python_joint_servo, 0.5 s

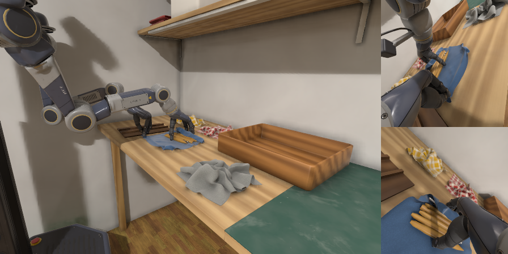R joints -36 34 35 71 -10 -63 -14, 600 -58 776, 0 0 -100, 96 27 0, 80, tips 16 1 125, 21 95 126, 4 97 125, -13 95 121, -28 95 107. L joints -8 7 -18 102 3 -68 -1, 451 17 785, 5 -2 -100, -88 47 -5, 0, tips 13 -48 122, 22 -48 125, 3 -46 124, -13 -47 122, -28 -49 109. Torso joints 554. Base. Camera 226 -893 1070, 44 86 -27, 89 -46 1
right.servo_j([-0.623, 0.598, 0.608, 1.232, -0.178, -1.102, -0.246])
right.gripper.move(0.080)
right.move_thumb(0.016, 0.001, 0.125)
right.move_index(0.021, 0.095, 0.126)
right.move_middle(0.004, 0.097, 0.125)
right.move_ring(-0.013, 0.095, 0.121)
right.move_little(-0.028, 0.095, 0.107)
left.servo_j([-0.139, 0.115, -0.316, 1.778, 0.050, -1.185, -0.021])
left.gripper.move(0.000)
left.move_thumb(0.013, -0.048, 0.122)
left.move_index(0.022, -0.048, 0.125)
left.move_middle(0.003, -0.046, 0.124)
left.move_ring(-0.013, -0.047, 0.122)
left.move_little(-0.028, -0.049, 0.109)
torso.move(0.554)
base.move(0.000, 0.000, 0.000)

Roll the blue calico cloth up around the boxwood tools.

right.servo_j([-0.659, 0.516, 0.615, 1.323, -0.123, -1.033, -0.245])
right.gripper.move(0.064)
right.move_thumb(0.015, 0.011, 0.125)
right.move_index(0.021, 0.086, 0.125)
right.move_middle(0.004, 0.091, 0.125)
right.move_ring(-0.013, 0.088, 0.122)
right.move_little(-0.028, 0.090, 0.109)
left.move_thumb(0.018, -0.070, 0.111)
left.move_index(0.019, -0.033, 0.118)
left.move_middle(0.005, -0.039, 0.121)
left.move_ring(-0.013, -0.048, 0.122)
